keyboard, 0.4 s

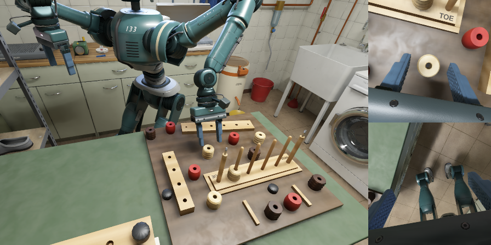R -413 276 649, 0 100 0, -81 0 58, 110. L 109 453 488, 15 89 -43, -95 0 -32, 56. Base. Camera 544, 3 61 79, 100 -4 0

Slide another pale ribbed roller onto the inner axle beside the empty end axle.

L> a1 f28 s1
